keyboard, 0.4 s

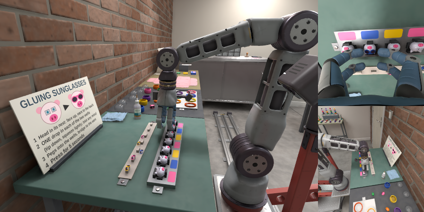R 32 304 653, 0 100 2, -21 2 -98, 28, tips 18 -22 131, 18 22 131, -18 22 131, -18 -21 130. Camera 332, 0 32 95, 100 -1 0

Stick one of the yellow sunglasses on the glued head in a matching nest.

> a11 r13 s19 q1 j1 z2 thumb 0 -1 0 index 0 1 0 middle 0 2 0 ring 0 -2 0
